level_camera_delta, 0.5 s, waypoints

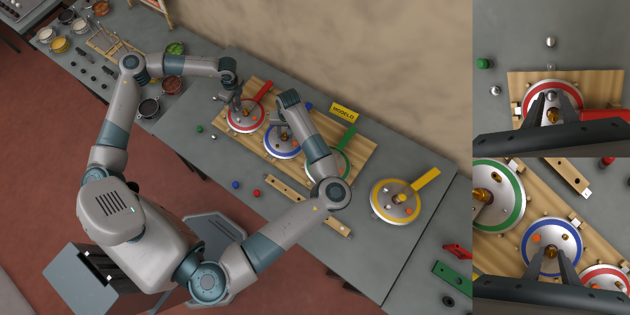R 81 1049 515, 0 100 0, -99 0 10, 36. L -133 1059 681, 0 100 0, 51 -1 86, 34. Base. Camera 1961, -11 92 37, 99 12 0

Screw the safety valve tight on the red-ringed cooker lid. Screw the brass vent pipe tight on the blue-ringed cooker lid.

R500500500500352500500 L500499500501352501500 B500500500
